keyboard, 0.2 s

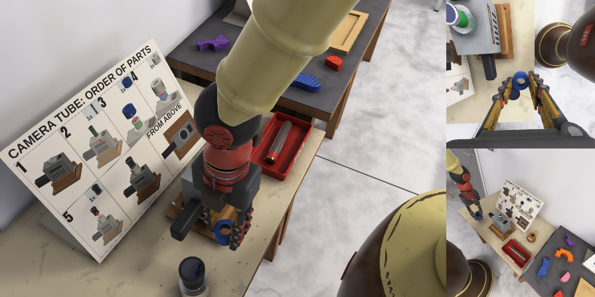R 4 590 328, -1 100 0, 87 1 -49, 38. Camera 756, 0 75 66, 100 0 0

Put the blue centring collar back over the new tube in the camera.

> a3 r40 w15 x9
